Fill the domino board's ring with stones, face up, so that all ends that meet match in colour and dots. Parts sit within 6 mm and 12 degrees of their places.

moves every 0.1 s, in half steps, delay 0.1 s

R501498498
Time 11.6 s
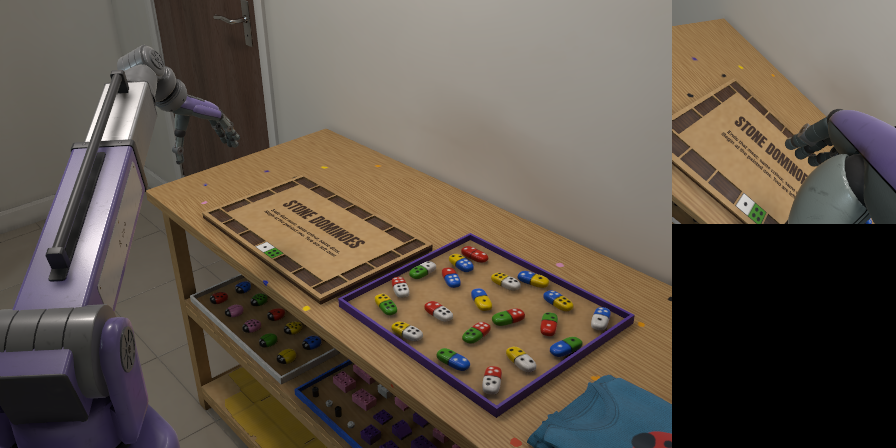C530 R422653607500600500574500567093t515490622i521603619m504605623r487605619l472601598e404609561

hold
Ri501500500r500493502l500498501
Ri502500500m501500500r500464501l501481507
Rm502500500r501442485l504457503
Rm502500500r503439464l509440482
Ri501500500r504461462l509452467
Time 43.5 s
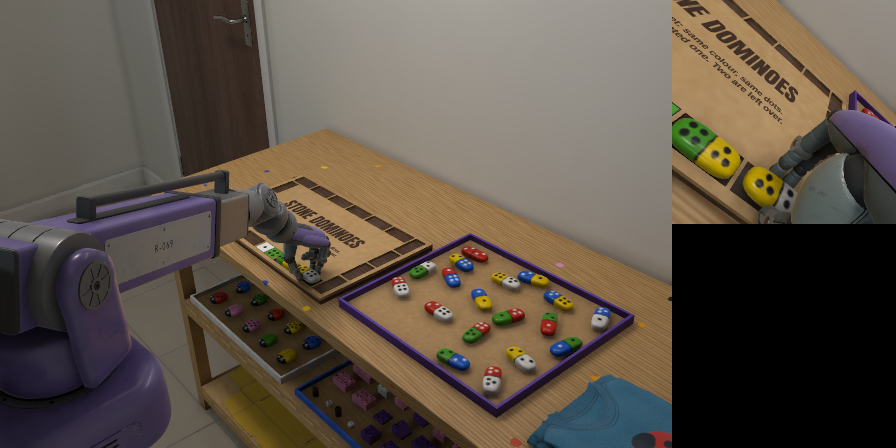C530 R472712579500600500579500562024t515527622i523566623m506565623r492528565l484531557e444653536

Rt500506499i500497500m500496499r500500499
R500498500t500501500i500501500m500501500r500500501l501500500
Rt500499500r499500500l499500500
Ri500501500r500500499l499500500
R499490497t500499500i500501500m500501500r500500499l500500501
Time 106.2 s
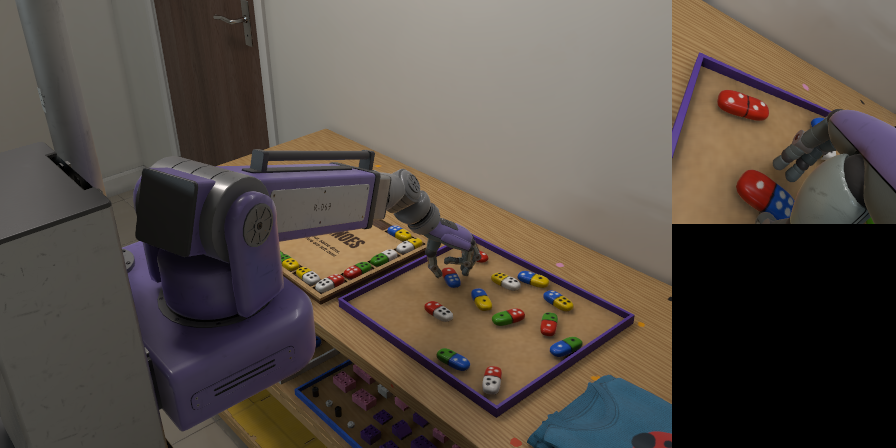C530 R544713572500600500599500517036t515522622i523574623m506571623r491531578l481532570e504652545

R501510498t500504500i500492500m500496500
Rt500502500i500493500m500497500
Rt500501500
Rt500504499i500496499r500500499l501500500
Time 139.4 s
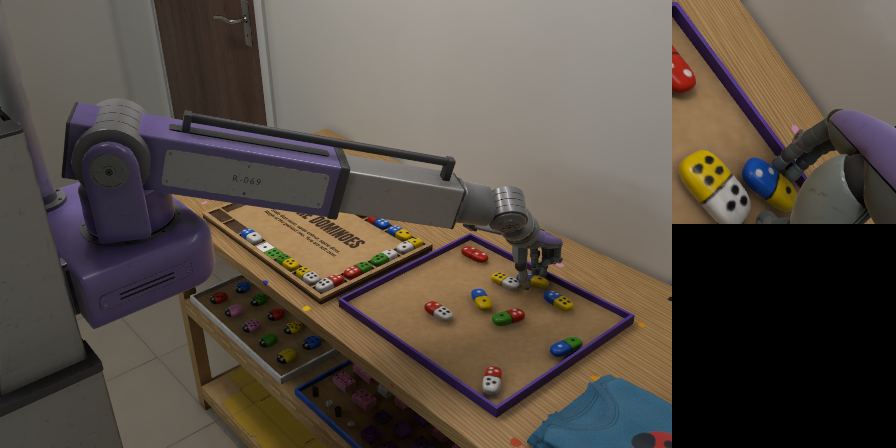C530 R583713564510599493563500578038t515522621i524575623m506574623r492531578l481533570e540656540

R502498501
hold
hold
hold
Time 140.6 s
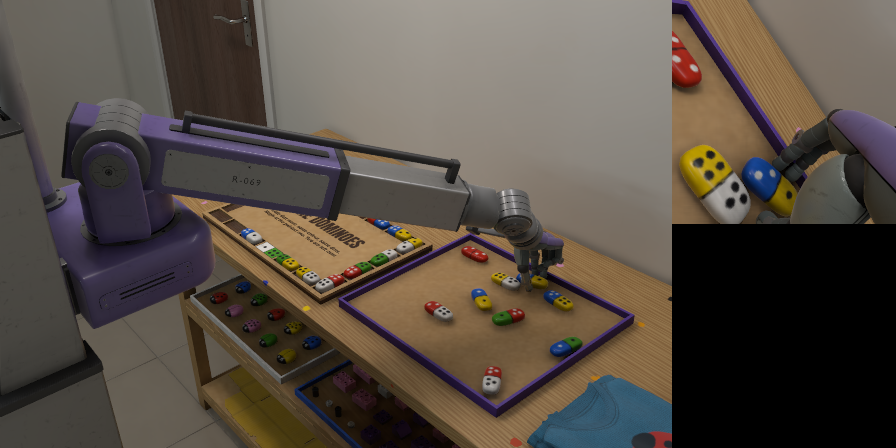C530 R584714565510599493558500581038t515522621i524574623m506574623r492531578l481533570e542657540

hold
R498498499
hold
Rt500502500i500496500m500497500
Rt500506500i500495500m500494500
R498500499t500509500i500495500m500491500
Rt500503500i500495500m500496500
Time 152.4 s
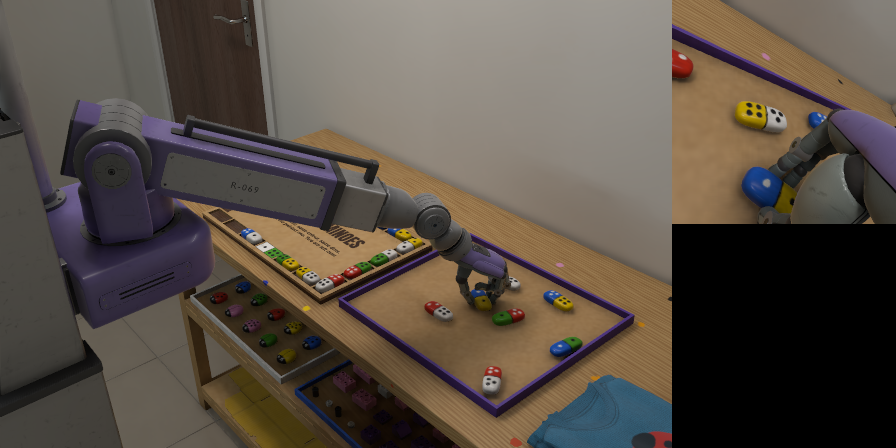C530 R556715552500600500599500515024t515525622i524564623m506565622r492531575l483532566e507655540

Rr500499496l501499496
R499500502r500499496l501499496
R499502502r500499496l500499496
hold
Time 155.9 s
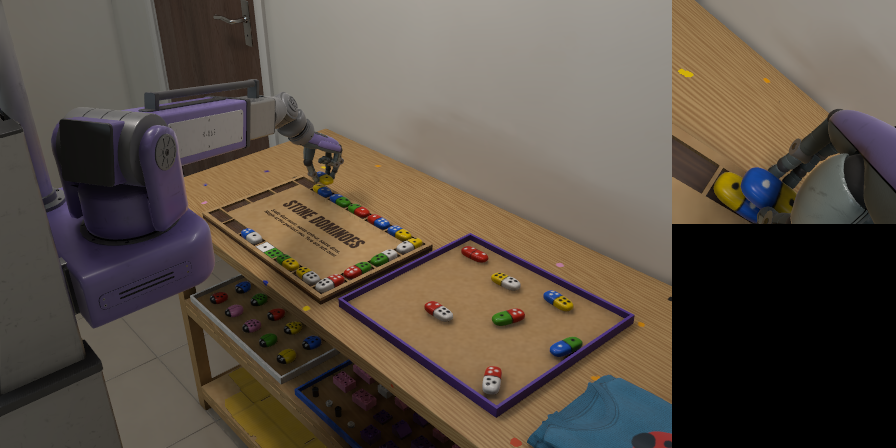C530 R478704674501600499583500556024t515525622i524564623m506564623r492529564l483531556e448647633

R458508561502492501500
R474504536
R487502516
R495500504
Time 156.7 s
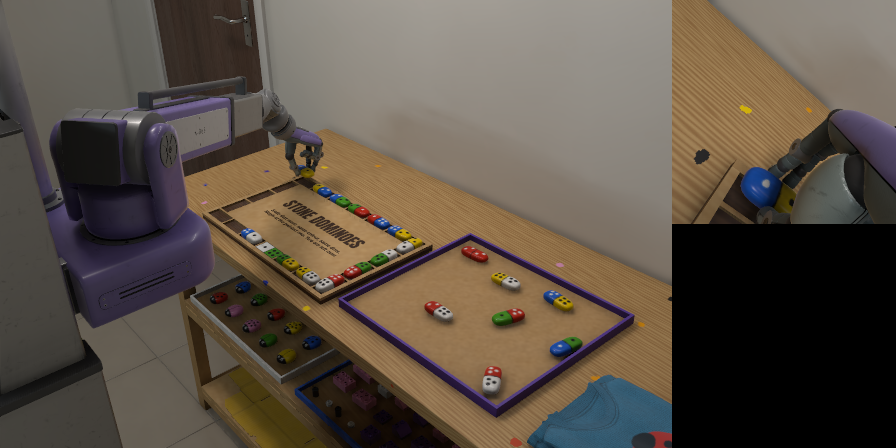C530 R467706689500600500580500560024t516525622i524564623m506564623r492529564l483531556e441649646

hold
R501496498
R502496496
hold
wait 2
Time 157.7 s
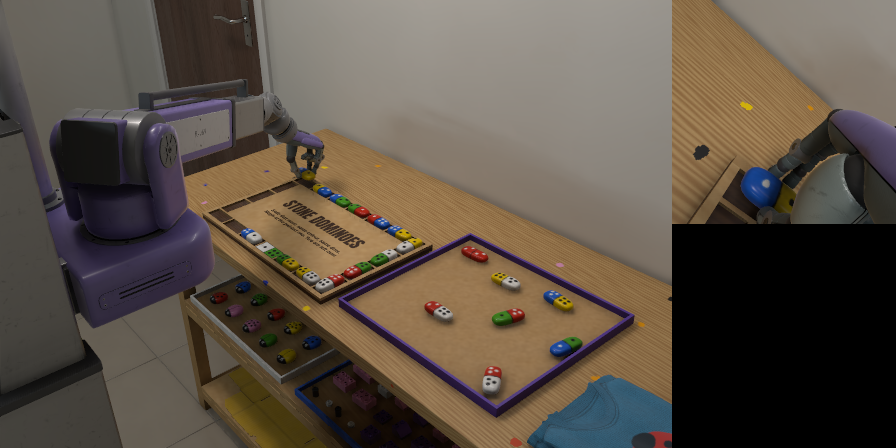C530 R468708689500600500579500561024t516525622i524564623m506564623r492529564l483531556e441650645

R501516498
R501508498
hold
hold
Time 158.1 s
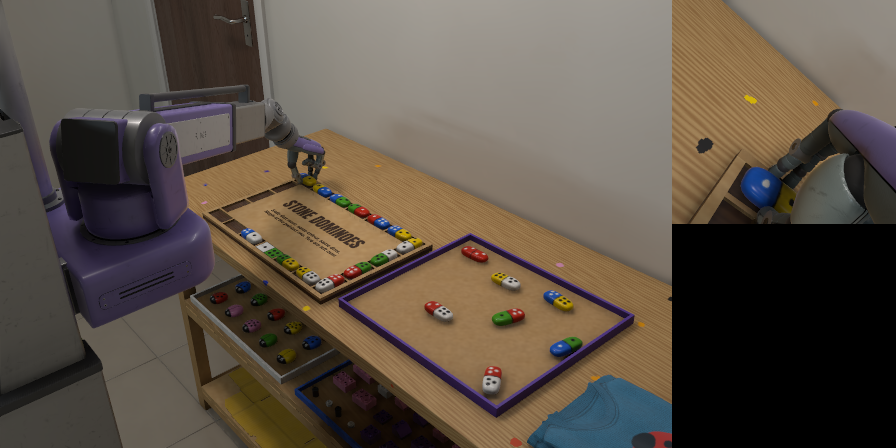C530 R468712688500600500579500561024t516525622i524564623m506564623r492529564l483531556e442654645

hold
R498498499t500507499i500497500m500497499r500500499
Rt500499500i500499500m500499500r500500501
Ri500501500m500501500r499500500
R500496500r500500499
R500490500t500500499i500502500m500502500r500500499
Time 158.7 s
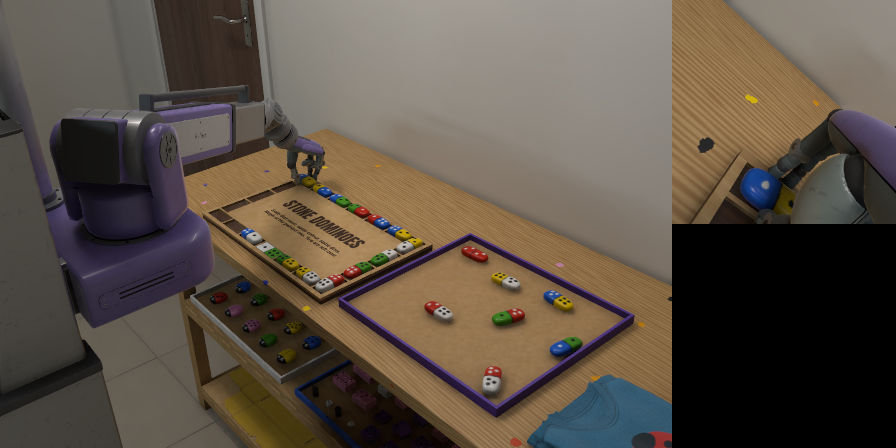C530 R468712688500600500579500561027t515523622i524564623m506565623r492529565l483531556e442654645

R502480496t500499500i500503500m500503500r501500500
R506460489t500495500i500507500m500507500r500500503l500500502
R512444477500504500500t500493500i500512500m500510500r499501505l500499506
R528448456500512500500t500495500i500510500r499501505l500500506
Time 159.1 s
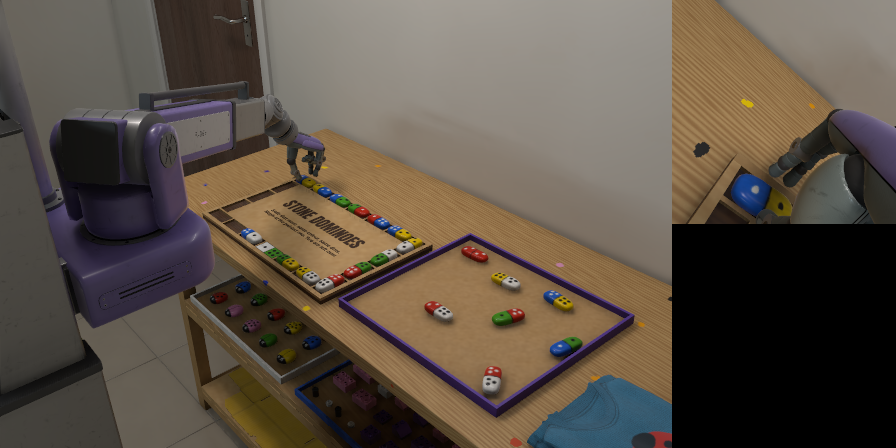C530 R468709688500600500579500561029t515523622i524566623m506567623r493528565l483531557e442651645

R544460435500520500500t500498500m500504500l500501510
R560478410500526500500t500501500i500500499r500502505
R571490395500530500500r500502505l500501505
R577498387500532500500r500501503l500501504
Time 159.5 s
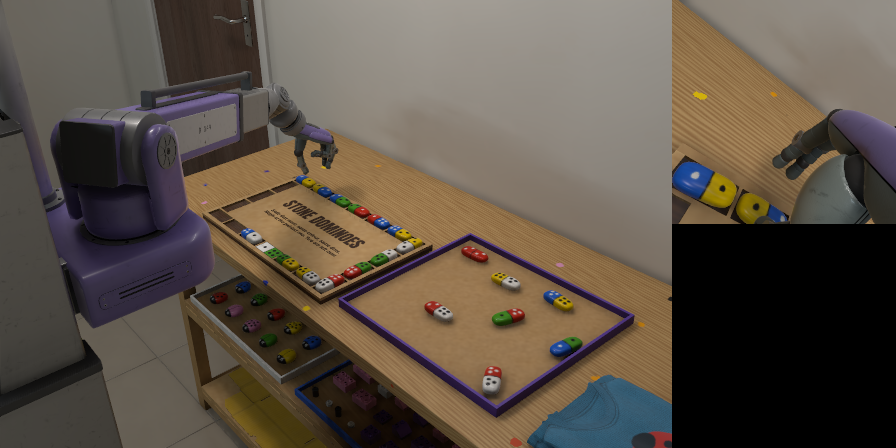C530 R477700676500600500586500550044t515518622i524577623m506576623r492530573l482531566e447643635

R579500384498532499500r499500502
R581500380498534499500r499500502
R577500383498534499500l500501502
R580500382498534499500r500500501
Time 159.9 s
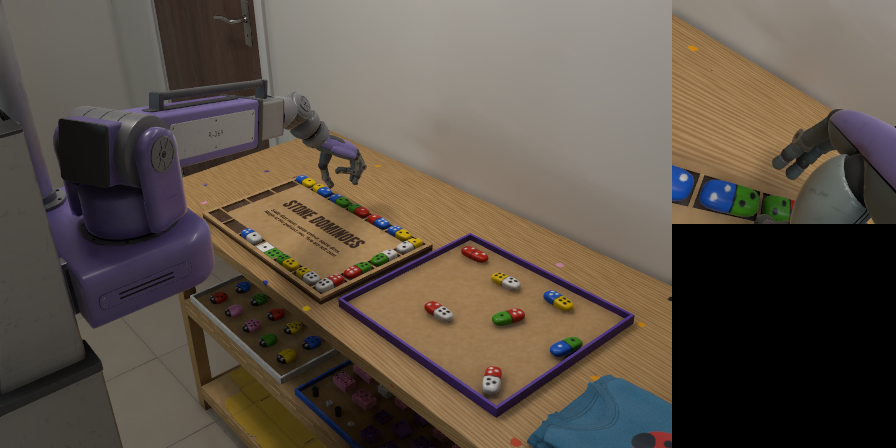C530 R493699652500600500596500529042t515519622i524576623m506576623r491531577l482532569e457643618

R580498382498534499500
R580498382498534499500
R579500384498534499500
R579500384498534499500
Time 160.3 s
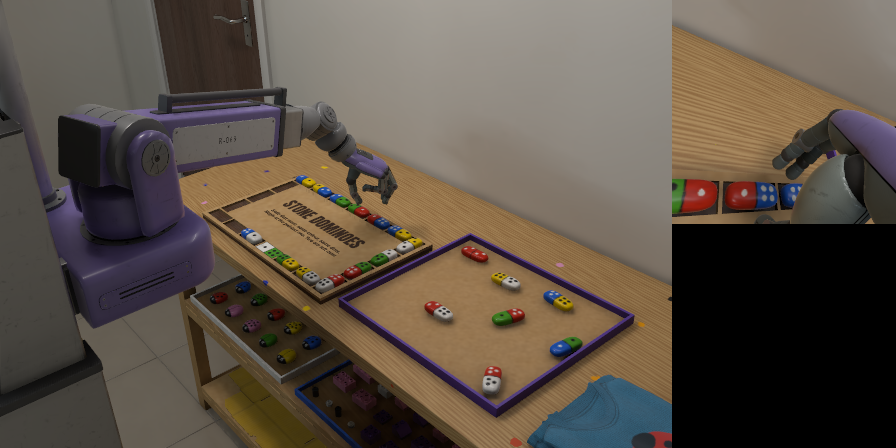C530 R507699631499600500600501508042t515519622i524576623m506576623r491531578l482532570e468642602

R579500384498532499500
R580500382499532497500
R580500382499534497500
R579498384498534499500
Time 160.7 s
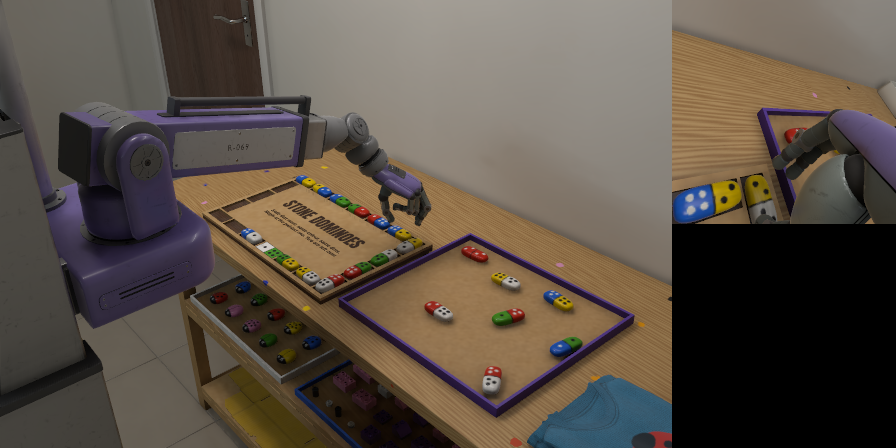C530 R526699603499600501598501482042t515519622i524576623m506576623r491531578l482532570e480642588

R580498382498534499500
R582500383498534499500
R582500383498534499500
R580500382498534499500
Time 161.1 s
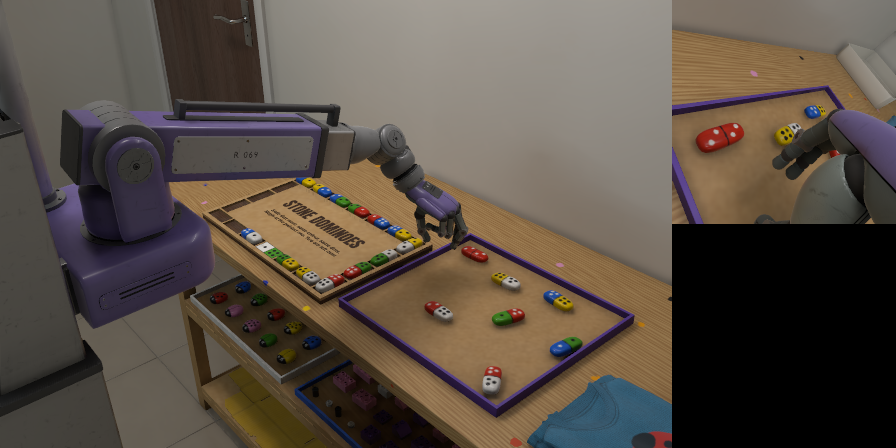C530 R542699579499600501591501459042t515519622i524576623m506576623r491531578l482532570e495642574

R579502384498534499500
R580506382498534499500
R581510385498534499500
R582514383498534499500
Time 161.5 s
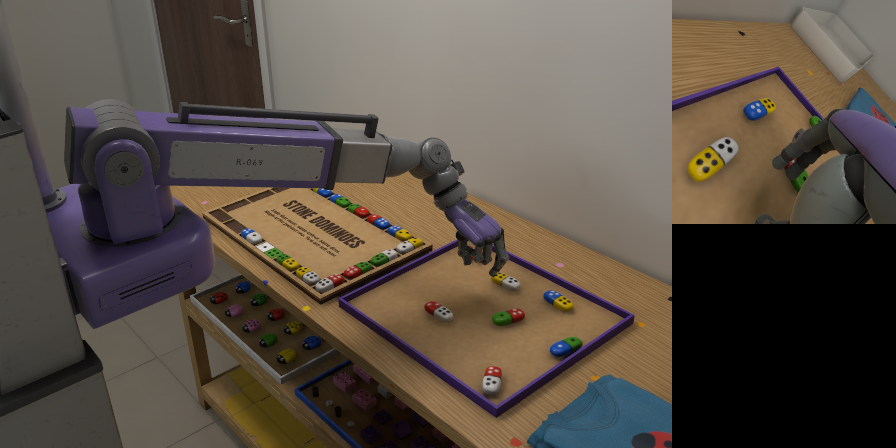C530 R558700555499600501578501438042t515519622i524576623m506576623r491531578l482532570e512643560

R581516385498532499500
R577518387498532499500
R572518393498530499500
R559516412498526499500
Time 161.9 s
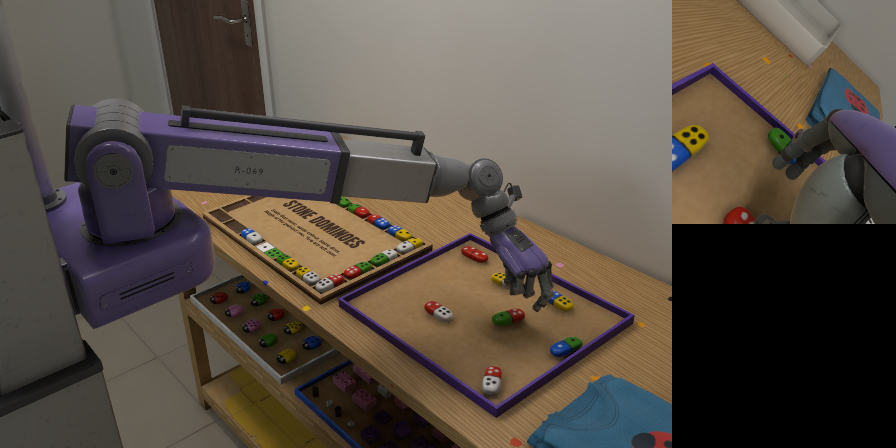C530 R575703531499600501562501421042t515519622i524576623m506576623r491531579l482532570e531646545

R548512433498520499500
R529506459498512499500
R513502480
R504500493498502499500
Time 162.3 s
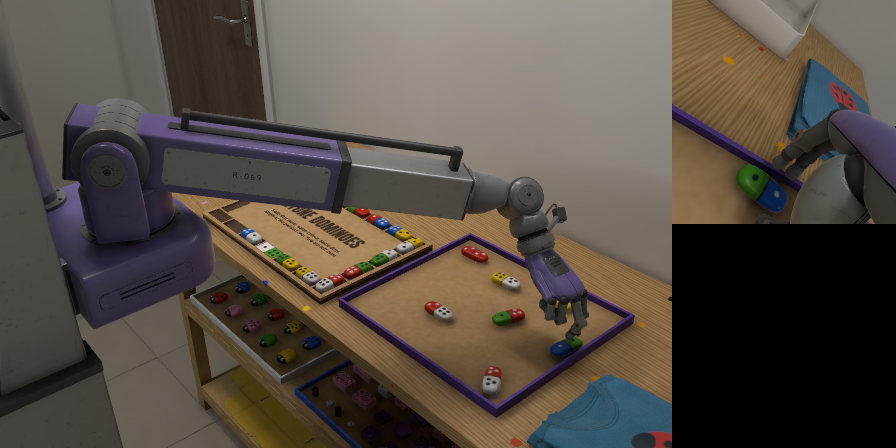C530 R585706517499600501549501413042t515519622i524576623m506576623r491531579l482532570e544649536

hold
hold
hold
hold
hold
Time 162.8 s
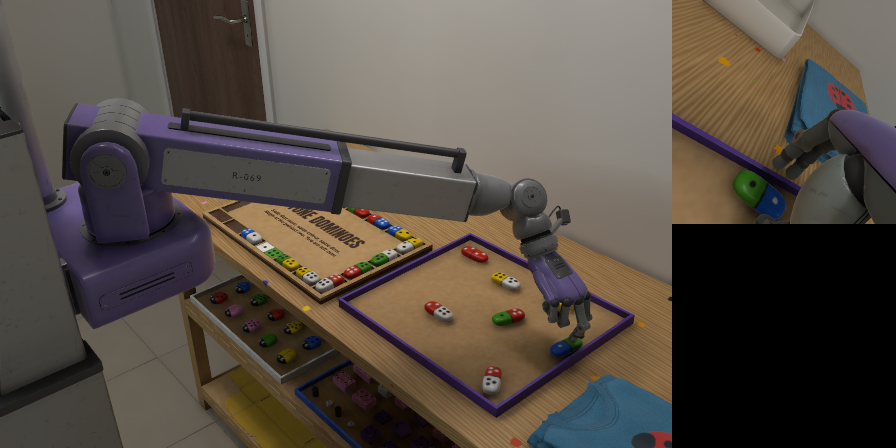C530 R586706516500600500549500413042t515519622i524576623m506576623r491531579l482532570e545650535

R497500501
hold
R499498502
hold
hold
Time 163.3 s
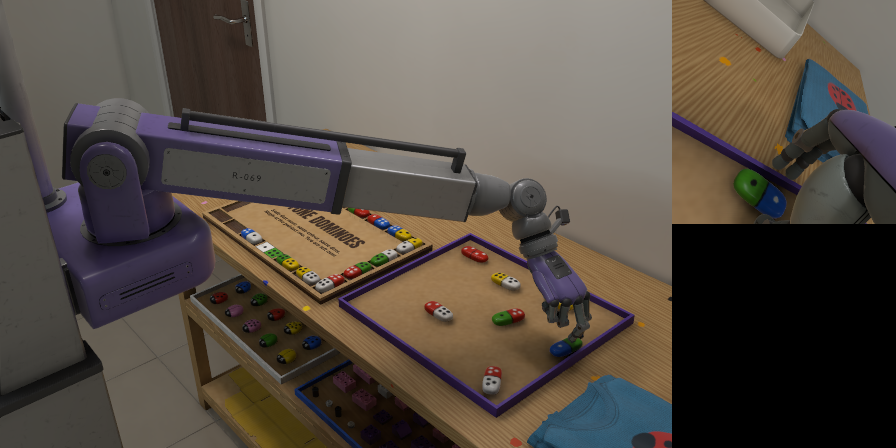C530 R586706516500600500549500413042t515519622i524576623m506576623r491531579l482532570e545650536

hold
R498510499
R498520499500502500500
R498524499
R498522499
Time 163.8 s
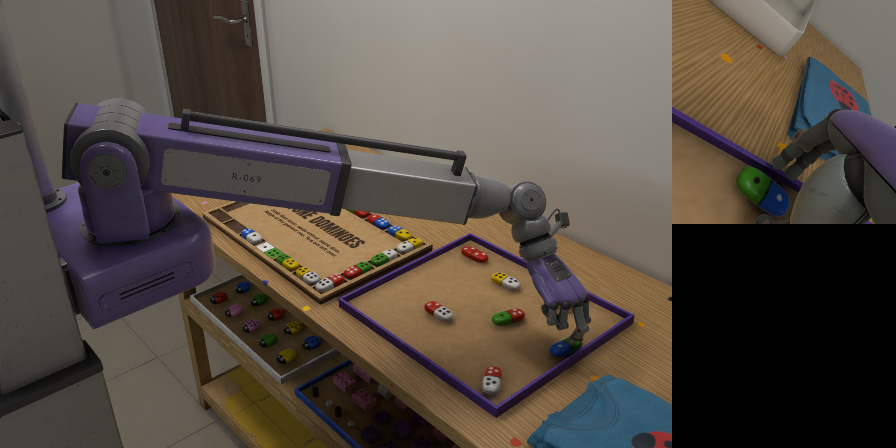C530 R585709516500600500548500412042t515519622i524576623m506576623r491531579l482532570e545652536

R498516499
R497508501
R496502507
R492500514
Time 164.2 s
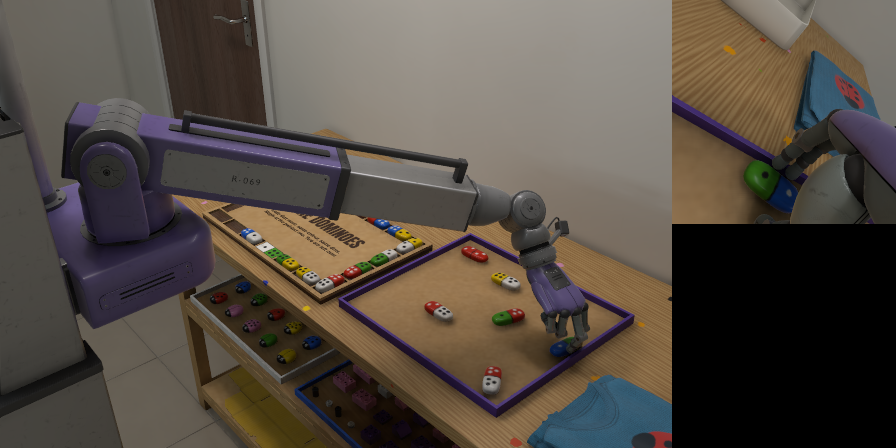C530 R585712516500600500548500412043t515519622i524576623m506576623r491531579l482532570e545655536

R490500515
R491498513i499500500
R493498508
hold
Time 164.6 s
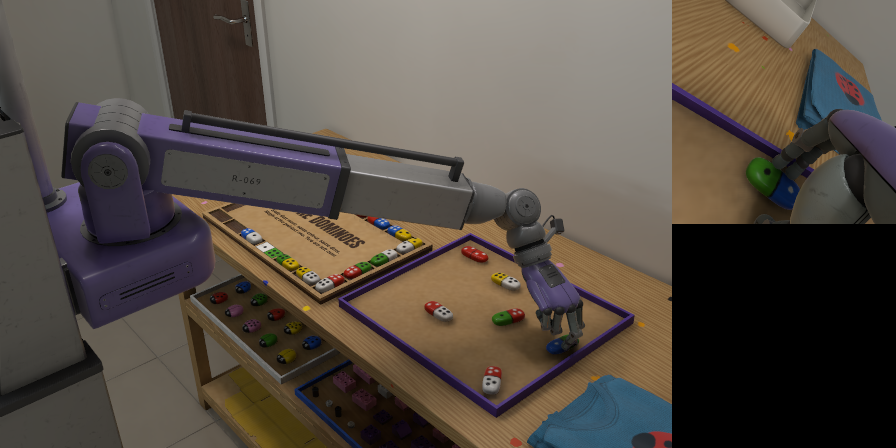C530 R584712519500600500548500412043t515519622i524576623m506576623r491531579l482532570e543655538

R503498495
R506498489
R505498491
R500498496
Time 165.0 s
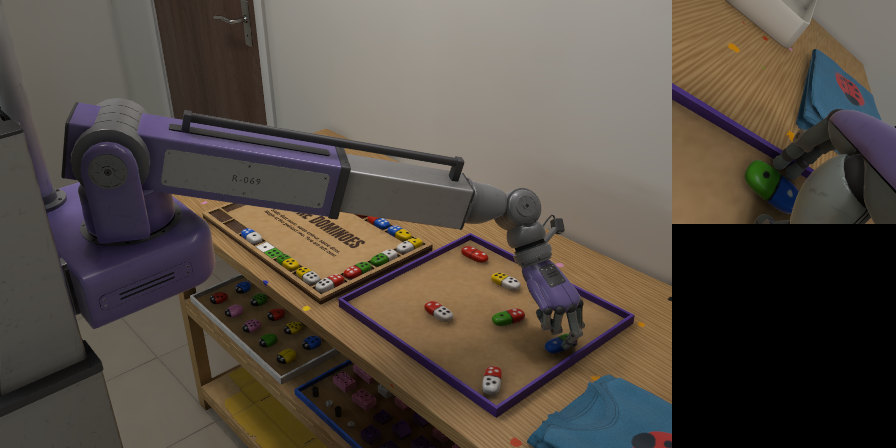C530 R584712518500600500548500412043t515519622i523576623m506576623r491531579l482532570e544655538

hold
hold
hold
R500500496501504498500
R501502494501508498500
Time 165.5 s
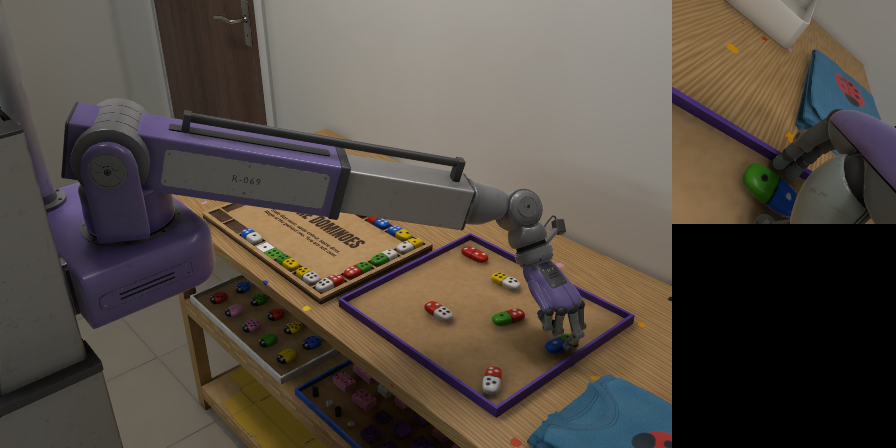C530 R584712518500600500548500412043t515519622i523576623m506576623r491531579l482532570e544655537

R500506496
R498508499
R498508499
R500506500
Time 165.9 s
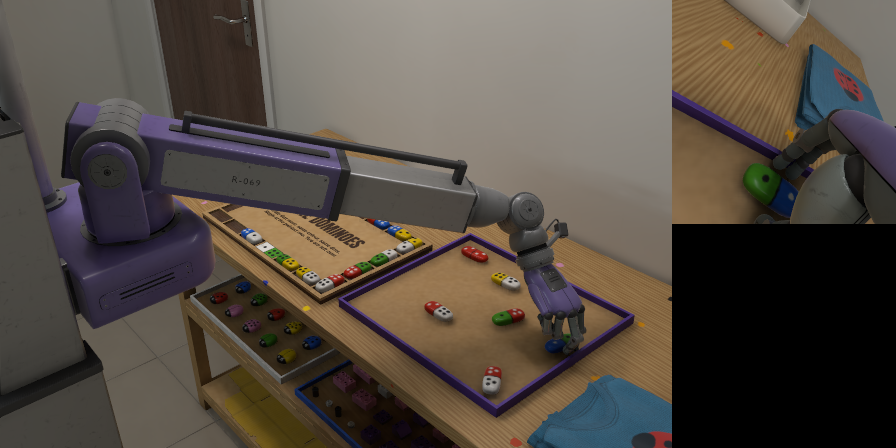C530 R584714517500600500545500411043t515519622i523576623m506576623r491531579l482532570e545656537

hold
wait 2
Rt500503500i500497500m500496500
R498500499t500506500i500493500m500492500
Rt500509500i500490500m500490500
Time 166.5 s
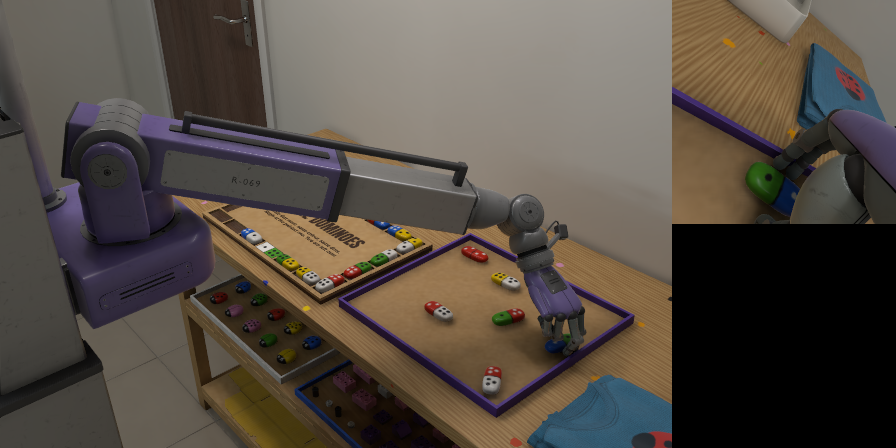C530 R585715517500600500545500411042t515519622i523576623m506575623r491531579l482532570e545657537

Rt500510500i500495500m500494500
Rt500503500i500495500m500495500
Rt500499500i500498500m500498499
Rt500504498i500495499m500496498r500500498l501500499
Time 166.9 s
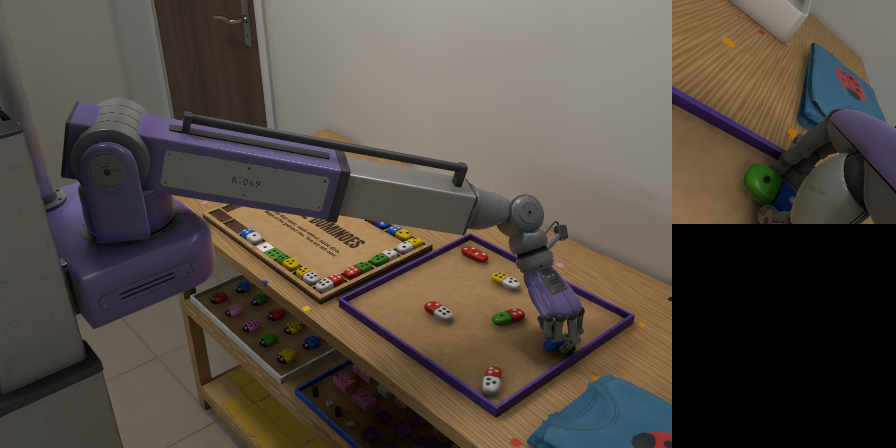C530 R585715517500600500545500411027t515527622i523568623m506567624r491531579l482532570e545657537

Rt501510497i500494499m500494498r500499496l501499496
Rt501512496l502499496
R498494499t501513497i499494499m500494499r500499496l502499496
R498486499m499493498r500499496l502500496
